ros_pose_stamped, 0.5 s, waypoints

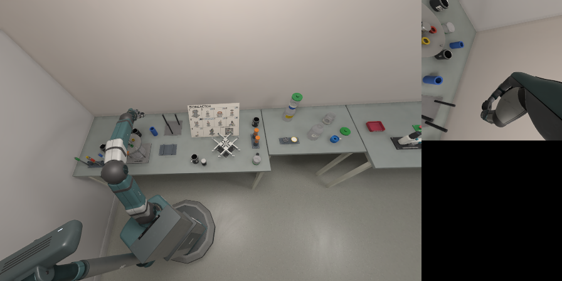R 545 -410 425, 2 -65 -76, 100 4 0, 9, tips 15 31 124, 15 64 125, 7 44 63. Base. Camera -352 -175 1380, 36 -33 -87, -77 -64 -7
pose: {position: {x: 0.5449, y: -0.4099, z: 0.4255}, orientation: {x: 0.652, y: 0.675, z: -0.238, w: 0.248}}
gripper: {position: 0.0085}
thumb: {thumb_x: 0.0146, thumb_y: 0.0305, thumb_z: 0.1241}
index: {index_x: 0.0151, index_y: 0.0641, index_z: 0.1251}
middle: {middle_x: 0.0066, middle_y: 0.0441, middle_z: 0.0632}
base: {forward: 0.0000, left: 0.0000, turn_left: 0.000}

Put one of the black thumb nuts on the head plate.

pose: {position: {x: 0.6068, y: -0.2413, z: 0.3461}, orientation: {x: 0.550, y: 0.761, z: -0.201, w: 0.279}}
gripper: {position: 0.0000}
thumb: {thumb_x: 0.0164, thumb_y: 0.0455, thumb_z: 0.1199}
index: {index_x: 0.0172, index_y: 0.0501, index_z: 0.1210}
middle: {middle_x: 0.0065, middle_y: 0.0441, middle_z: 0.0631}
base: {forward: -0.0001, left: 0.0000, turn_left: 0.000}
